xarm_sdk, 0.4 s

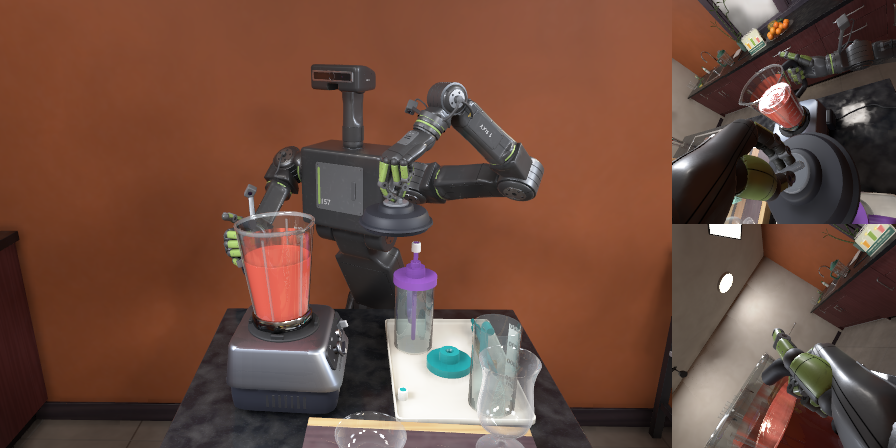R 621 154 1228, 30 93 20, 95 -32 4, 0, tips 67 94 79, 22 39 63, 5 39 55, -12 38 56, -28 44 69. L 396 349 1295, 1 -1 -100, -87 49 -1, 4, tips 14 -41 124, 24 -59 125, 7 -61 125, -10 -43 56, -22 -42 51. Base. Camera 1402 866 1604, -79 -53 -31, -55 83 -1
right.set_servo_cartesian([620.6, 154.4, 1227.8, 10.5, -78.5, -118.6])
right.set_gripper_position(0)
right.move_thumb(66.8, 94.0, 78.7)
right.move_index(21.8, 39.4, 63.0)
right.move_middle(5.3, 39.0, 55.1)
right.move_ring(-11.7, 37.8, 56.0)
right.move_little(-28.5, 44.1, 68.7)
left.set_servo_cartesian([395.6, 348.6, 1295.0, -179.5, -0.2, -119.5])
left.set_gripper_position(36)
left.move_thumb(14.4, -40.7, 124.2)
left.move_index(23.6, -58.7, 125.3)
left.move_middle(6.6, -60.7, 125.1)
left.move_ring(-9.9, -43.0, 56.1)
left.move_little(-22.0, -42.1, 50.8)
base.move(0.0, 0.0, 0.0)

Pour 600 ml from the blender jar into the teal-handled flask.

right.set_servo_cartesian([621.4, 146.6, 1227.0, 13.1, -80.4, -121.8])
right.move_thumb(64.0, 95.7, 79.3)
right.move_index(21.9, 40.7, 60.5)
right.move_middle(5.3, 40.9, 54.3)
right.move_ring(-11.9, 38.9, 54.2)
right.move_little(-28.6, 44.7, 66.7)
left.set_servo_cartesian([396.2, 348.0, 1296.6, -179.5, -0.1, -119.5])
left.set_gripper_position(0)
left.move_thumb(16.2, -57.5, 117.6)
left.move_index(22.0, -48.8, 121.8)
left.move_middle(5.6, -52.5, 121.6)
left.move_ring(-10.1, -42.5, 56.0)
left.move_little(-21.6, -42.2, 50.7)
base.move(-0.1, 0.0, 0.0)
